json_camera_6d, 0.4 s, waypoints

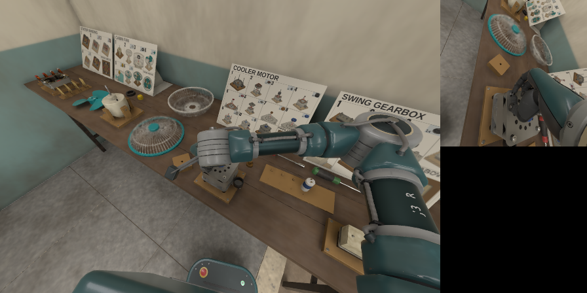R -54 68 530, 13 62 77, -52 -62 59, 0, tips 15 37 106, 18 57 109, 6 45 63, -10 42 56, -22 42 51. Base. Camera 564, 0 -65 -76
{"arm": {"position": [-0.054, 0.068, 0.530], "rotation": [-0.846, 0.474, -0.243, -0.518, -0.622, 0.588], "gripper": 0.000, "thumb": [0.015, 0.037, 0.106], "index": [0.018, 0.057, 0.109], "middle": [0.006, 0.045, 0.063], "ring": [-0.010, 0.042, 0.056], "little": [-0.022, 0.042, 0.051]}, "base": [0.000, 0.000, 0.000]}

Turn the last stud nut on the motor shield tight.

{"arm": {"position": [-0.054, 0.072, 0.530], "rotation": [-0.906, 0.391, -0.163, -0.403, -0.677, 0.615], "gripper": 0.000, "thumb": [0.022, 0.060, 0.090], "index": [0.024, 0.034, 0.090], "middle": [0.006, 0.044, 0.063], "ring": [-0.011, 0.043, 0.056], "little": [-0.022, 0.042, 0.051]}, "base": [0.000, 0.000, 0.000]}
